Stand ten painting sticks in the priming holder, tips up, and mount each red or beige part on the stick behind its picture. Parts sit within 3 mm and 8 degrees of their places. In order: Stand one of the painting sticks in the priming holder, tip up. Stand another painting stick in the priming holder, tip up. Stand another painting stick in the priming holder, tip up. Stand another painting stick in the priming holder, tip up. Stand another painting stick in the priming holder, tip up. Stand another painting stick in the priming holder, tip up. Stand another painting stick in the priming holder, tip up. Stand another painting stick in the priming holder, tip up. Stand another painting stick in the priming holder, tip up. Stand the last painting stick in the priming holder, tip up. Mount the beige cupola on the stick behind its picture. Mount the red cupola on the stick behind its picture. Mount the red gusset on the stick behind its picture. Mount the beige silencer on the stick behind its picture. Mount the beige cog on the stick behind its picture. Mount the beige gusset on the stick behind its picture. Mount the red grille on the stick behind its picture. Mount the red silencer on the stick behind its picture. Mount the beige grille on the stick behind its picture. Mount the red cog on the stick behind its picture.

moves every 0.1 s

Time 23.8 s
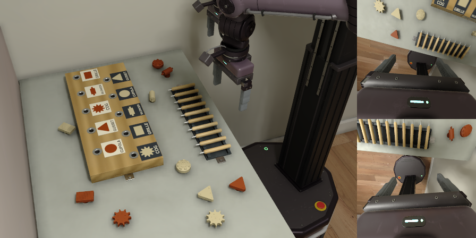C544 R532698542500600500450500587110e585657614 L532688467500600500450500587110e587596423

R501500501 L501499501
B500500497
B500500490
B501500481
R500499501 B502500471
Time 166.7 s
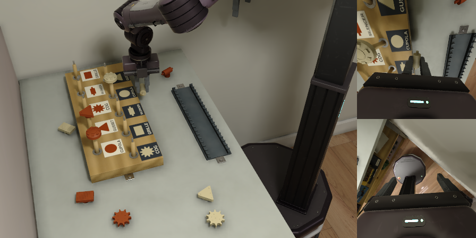C544 R555703608500600500547500588110e645663602 L467728520500600500598500518018e502623466

L473469471499491500500
L473471471500492500500
L474474473500493500500
L477479475500493500500
L482486481500495500500
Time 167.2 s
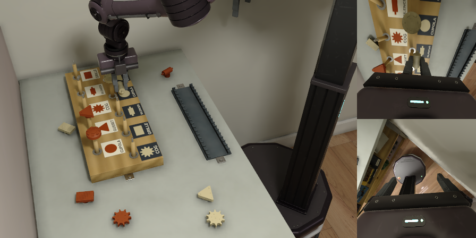C544 R555703608500600500547500588110e645663601 L452715505500600500595500533018e503615460

L489494488
L495500494499499501500
L499503498
hold
L502500501
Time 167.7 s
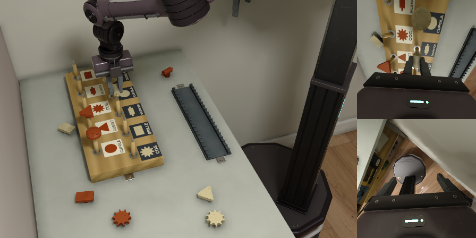C544 R555703608500600500547500588110e645662601 L450716502499600499594501534018e502615460

hold
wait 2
L502502501501500500500
L503505500
L503509500
L502512500
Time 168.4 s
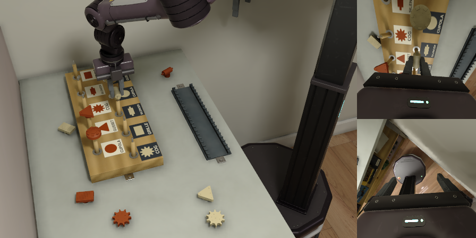C544 R555703608500600500547500588110e645662601 L451719502500600500594500534018e503616461

L501513501
L501512500
L503516500
L503519500500500499500
L502520499
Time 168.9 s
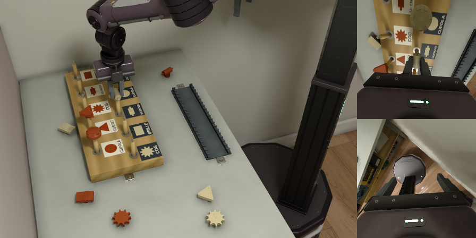C544 R556703608500600500547500588110e644662601 L450720503498600500594501534018e502617462

hold
hold
L503510499
L503502499500500499523
L502500499
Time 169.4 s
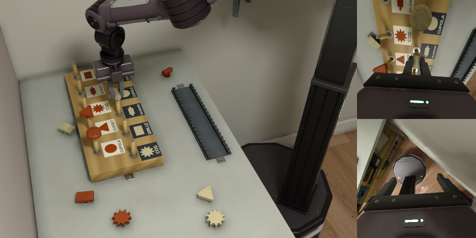C544 R555703608500600500547500588110e644663601 L450720503500600500594500534018e502617461

hold
hold
hold
hold
L501498500
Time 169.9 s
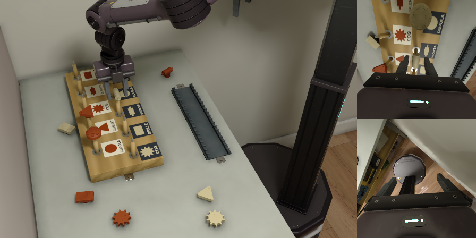C544 R556703608500600500547500588110e645662601 L451720502500600500594500534041e503617461

L501491499
L504484496
L513487485499497500500
L523494472499494499527
L530500462498491499500
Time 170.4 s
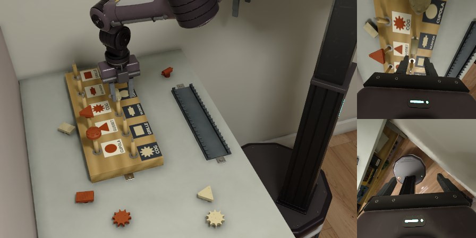C544 R555703608500600500547500588110e645662601 L457715493500600499592500540041e507612454

L533503458498489499500
L534505457498488498500
L534506458498487498500
L534506458497487498500
L534506458497487498500
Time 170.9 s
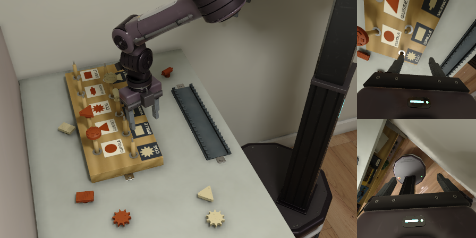C544 R555703608500600500547500588110e644663601 L475719470504600495579500561068e518602442

L534506457498488498500
L535507457498488498500
L534507458498487498500
L534508458498487498500
L534508458498488498500
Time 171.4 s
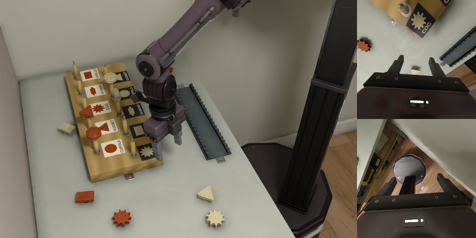C544 R555703608500600500547500588110e644663601 L494723446510599493562499578068e525592438

L534508458498488498500
L534508458498487498500
L534508458498487498500e504498498
L534509459499488498500e503503498
L532510460499488498500
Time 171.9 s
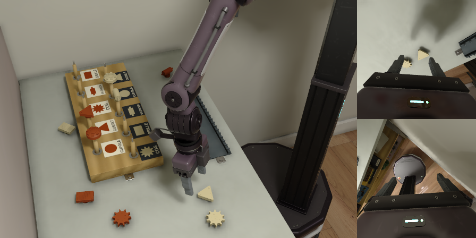C544 R555703608500600500547500588110e644662601 L512729423516598493542499591068e527589437

L531510462499488497500
L529510465499490498500
L522509474499494499500
L515507483499497499500
L508506492
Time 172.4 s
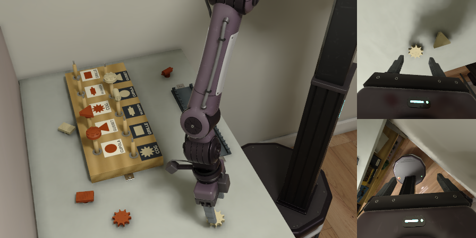C544 R555703608500600500547500588110e644662601 L524734408520598494530500596068e526595438

L504505497
hold
hold
hold
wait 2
L500506500500499501500
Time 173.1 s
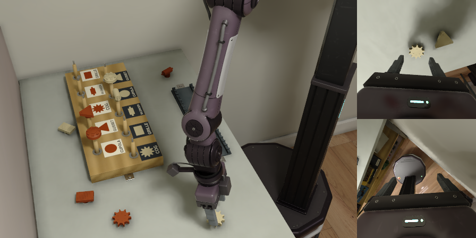C544 R555703608500600500547500588110e644662601 L524735408520598494530500596068e525596438

L499513500
L500519501
L500520501
L501516501
L501509500
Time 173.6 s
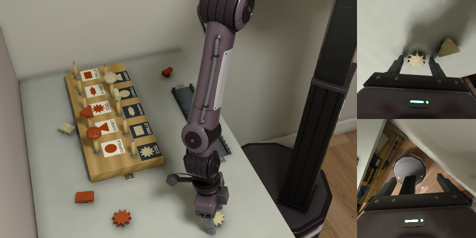C544 R555703608500600500547500588110e644662601 L523745408520598494529500596068e523606440

L501503500
hold
L501499500
L501499500500500500460
L501499500500500500460
L501499501500500500460
hold
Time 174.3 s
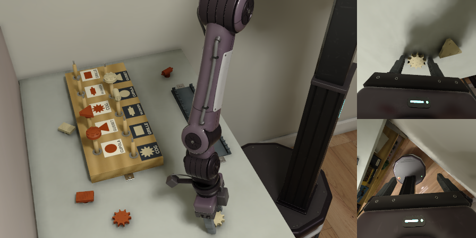C544 R555703608500600500547500588110e644662601 L523746408520598494529500596054e523607441

L501499500500500500460
L501499500500500500490
L501499501500500500490
L501499501500500500490
hold
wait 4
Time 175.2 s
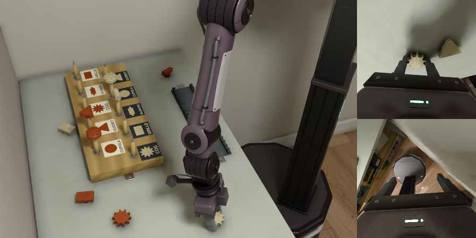C544 R555703608500600500547500588110e644662601 L523746408520598494529499596047e523607441

L500492502
L496483505500499501500
L485478514500497501500
L476477524500496500500
L470478529500495499500
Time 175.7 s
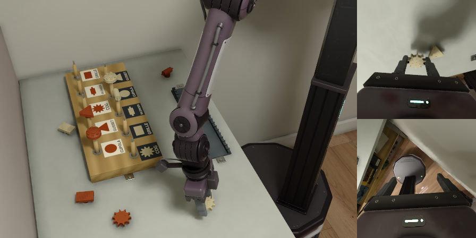C544 R555703608500600500547500588110e644662601 L515736415520598495524500597047e524598439

L467479531500494500500
L466480532500494500500
L465481532500494500500
L465483532500494500500
L466483532500494500500
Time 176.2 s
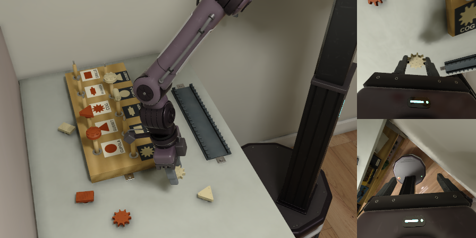C544 R555703608500600500547500588110e644662601 L495726432520598497513500599047e524595439

L466484533500494500500
L465484533500494500500
L465485533500494500500
L465486533500494500500
L467488531500494500500
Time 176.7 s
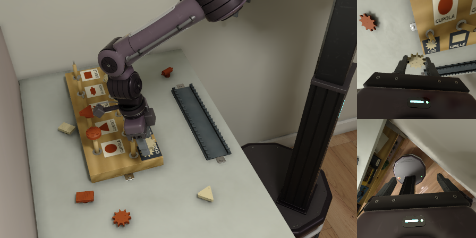C544 R555703608500600500547500588110e644662601 L475718450520598500502500600047e519601442

L470489528500495500500
L478494521500497500500
L486498514
L494502507
L499504502
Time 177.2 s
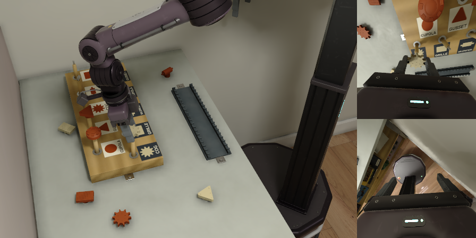C544 R555703608500600500547500588110e645662601 L466717458521598500498500600047e512607448

hold
hold
hold
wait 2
L502501501
L503505501501499500500
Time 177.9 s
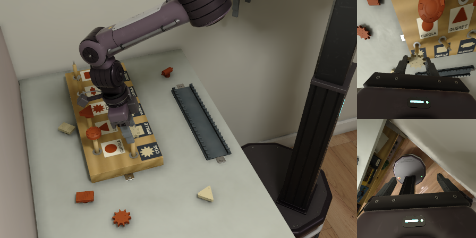C544 R555703608500600500547500588110e645662601 L466718458521598500498500600047e512608448

L502509501e494502505
L501512501e495505506
L500512501e496507506
L503513500
L502515501
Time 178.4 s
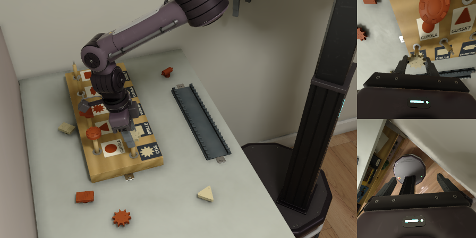C544 R556703608500600500547500588110e645662601 L466721458520598501496499600047e510609450

L502519501500501500500
hold
L502520500
hold
hold
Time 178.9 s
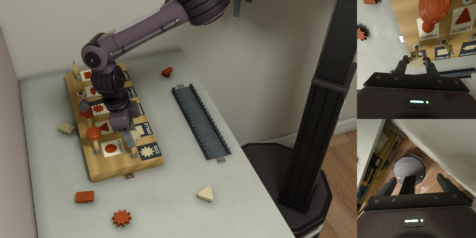C544 R556703608500600500547500588110e644662601 L466721459520598501496500600047e510610451

L502510500
L502502500501501500522
L502500500
hold
hold
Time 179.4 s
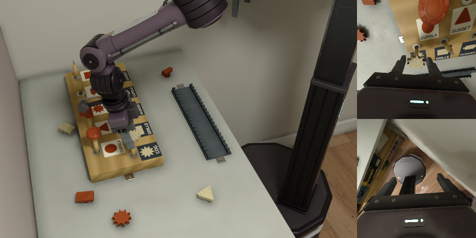C544 R555703607501600500547500588110e644663601 L466722458521598502497499600063e511609450

L503497501
hold
L501497500
L500491500
L502483499
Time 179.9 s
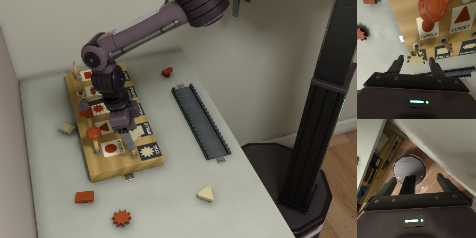C544 R555703608500600500547500588110e645662601 L466720458521598502497499600069e511608449

L513483493499502503500
L527488485499505506495
L538497479500507508500
L543504476501509509500
L544509476501509509500
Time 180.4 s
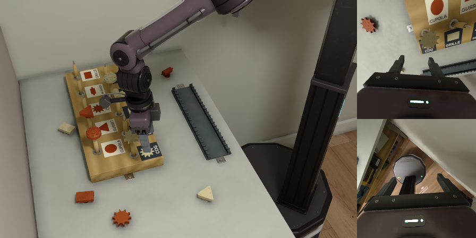C544 R556703608500600500547500588110e645662601 L481716450510600499508500600064e525593438

L543511477502509509500
L543513478502509510500
L542514478502509510500e515485496
L542515478502509510500
L540516478503509510500
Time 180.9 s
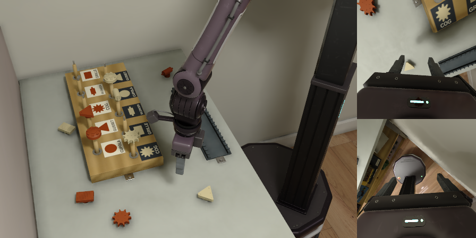C544 R555703608500600500547500588110e644663601 L504724437492600502525500597064e534583435

L538517480503509509500
L531518484502508508500
L522515489501505506500
L513512494501502504500
L506509498501501502500
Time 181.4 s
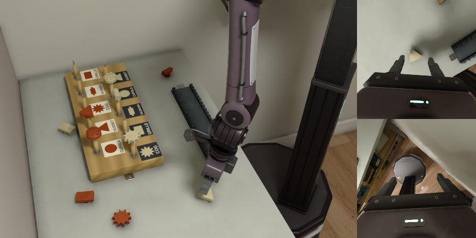C544 R555703608500600500547500588110e644663601 L519733429481598507536500593064e529590436

L502506500
L501503501
hold
hold
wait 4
L501500500
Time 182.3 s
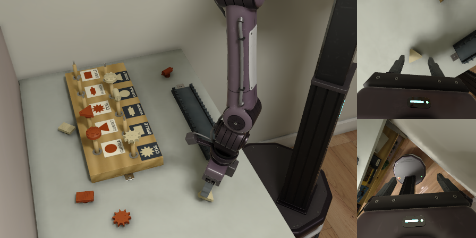C544 R555703608500600500547500588110e644663601 L519735429480598508536500593064e528593437

hold
hold
hold
L500505501
L499512501
L498518500499501500500
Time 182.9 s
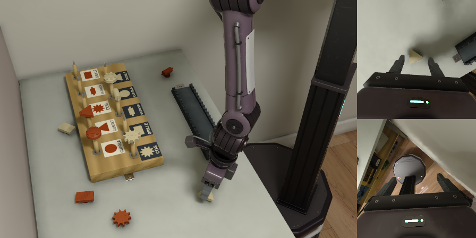C544 R555703608500600500547500588110e644663601 L519739429480598508537500593064e527596437

L499520500
L500516501
L501509501500500500500
L502504500
hold
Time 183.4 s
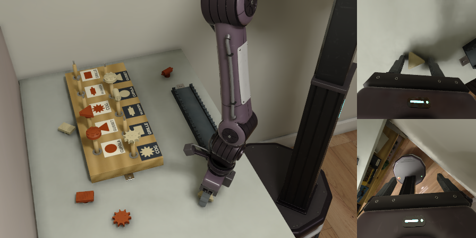C544 R555703608500600500547500588110e644663601 L518745429481598508537500593064e524604439

hold
L501499501500500500460
L501499501500500500460
L501499501500500500460
L501499500
hold
L501499500500500500460
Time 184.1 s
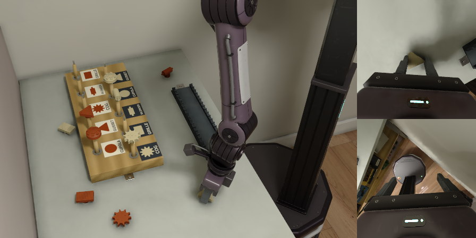C544 R555703608500600500547500588110e644663601 L518745429481598508537500593042e524604439

L501499501500500500490
L501499501500500500490
L501499500500500500490
L501499500
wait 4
L500489502
L498479505
L490471516500499501500
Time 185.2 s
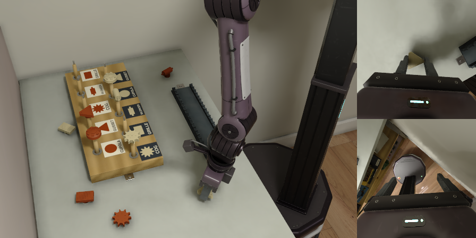C544 R555703608500600500547500588110e644663601 L518741430481598507537500593042e525599438

Re500499501 L481468530e511465495
L475471538500498500500
L473476541500498499500
L470480543500498500500
L471482543500498500500
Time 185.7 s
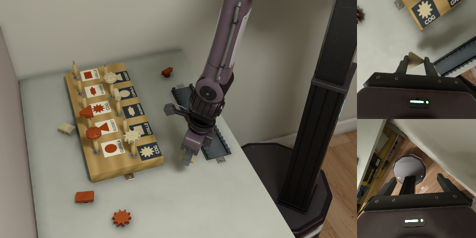C544 R555703608500600500547500588110e644662601 L504727449481598507534500594042e531584436

L471484544500498500500
L471485545500498500500
L471486545500498500500
L470487545500498500500
L470488545500498500500
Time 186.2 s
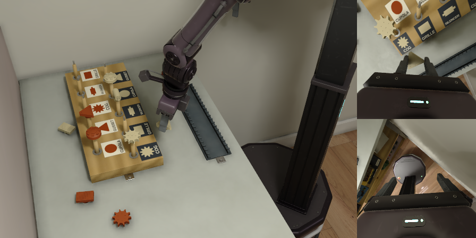C544 R555703608500600500547500588110e644662601 L487719474480598506530500595042e528588437

L470489545500498500500
L470490545500498500500
L470490545500498500500
L470491546500498500500
L470492545500498501500
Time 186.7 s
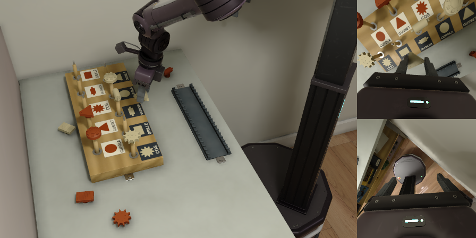C544 R555703608500600500547500588110e644662601 L469714499481598505527500596042e517602443

L470493545500498501500
L470494545500497500500e471524532
L470495546e470521537
L469495546500498501500e472518540
L470497546500498501500
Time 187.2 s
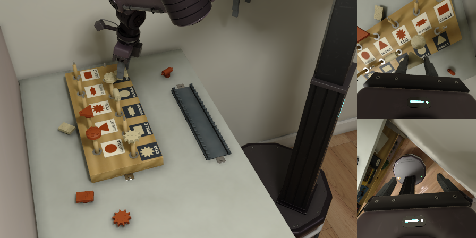C544 R555703608500600500547500588110e645662602 L452711524480598505523500597042e502615461

L470499545500498500500
L471502544500498500500
L473505542500498501500
L481509531
L489511519
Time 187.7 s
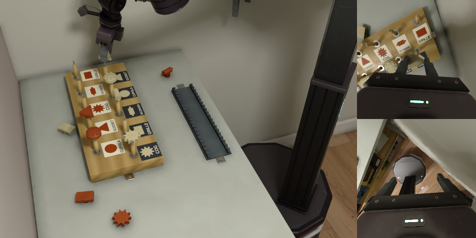C544 R555703608500600500547500588110e645662602 L436714546480598504519500598042e492622486

L495510508
L500506501500500500500
L502503499
hold
hold
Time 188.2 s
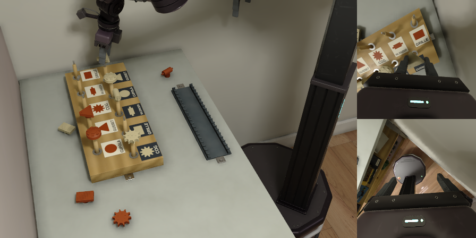C544 R555703608500600500547500588110e645662602 L435717548480598504519500598042e492624490

hold
hold
hold
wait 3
L502498499
hold
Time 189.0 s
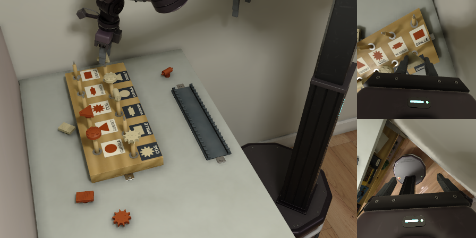C544 R555703608500600500547500588110e645662602 L435717548480598504519500598042e492624489

L501499500
hold
hold
L501501500
L501505500
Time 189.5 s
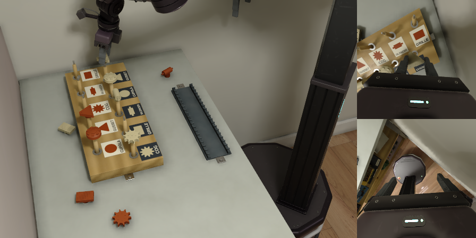C544 R555703608500600500547500588110e645662602 L435718548480598504519500598042e492624490

L501509500
L501512500
L502513500
L503515499
L502516499
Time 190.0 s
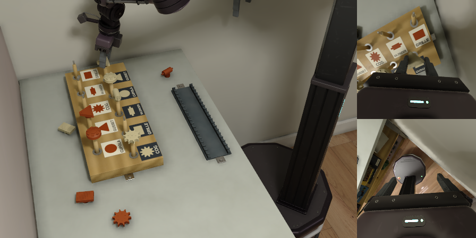C544 R556703608500600500547500588110e645662602 L435721548479598504519500598042e492626491

L502520498
hold
L502521498
hold
hold
L503511498
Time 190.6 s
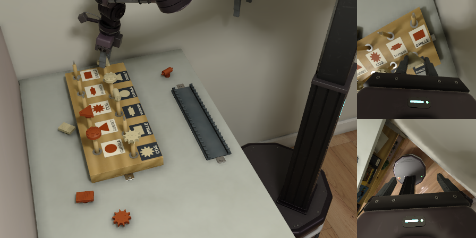C544 R556703608500600500547500588110e644662601 L434721548478597504519501598042e492626492

L503502498500500498522
L501500498
L501500498501500499500
hold
hold
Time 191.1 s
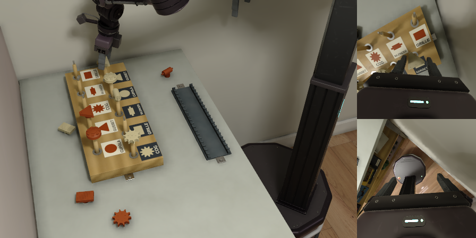C544 R555703608500600500547500588110e645662602 L434722548480598504519500598061e492626491

hold
hold
hold
L502499501
hold
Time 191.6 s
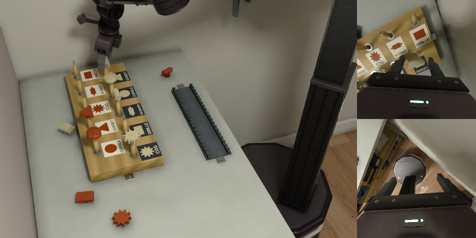C544 R555703608500600500547500588110e645662602 L435722548480598504519500598064e493626491

hold
hold
hold
hold
hold
